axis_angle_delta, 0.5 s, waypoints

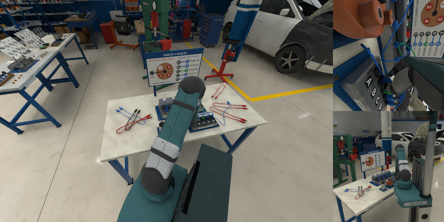R 9 -578 869, -52 -43 -74, 62 -79 3, 2, tips 11 36 123, 15 62 125, 7 45 63. Base. Head -65 46. Camera -26 102 1626, 29 -62 -72, -90 -43 0

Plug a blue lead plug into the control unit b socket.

position: 0.0 0.0 0.0; rotation: 0.99 0.12 0.01 0.8; gripper: 1.5; thumb: 0.5 -1.0 0.1; index: 0.0 0.5 0.0; middle: -0.1 -0.2 1.0
base: 0.0 0.0 0.0
